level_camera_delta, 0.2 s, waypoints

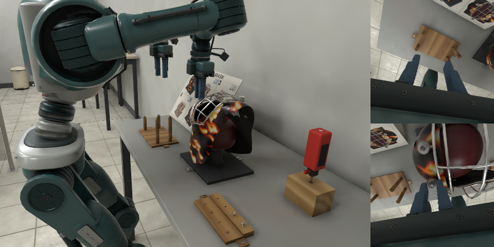R 55 247 940, 1 100 0, 42 -1 -91, 17. L -98 218 1177, 1 100 0, 59 0 -81, 46. Base. Camera 489, 1 35 94, 100 -2 0

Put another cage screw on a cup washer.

R500491500
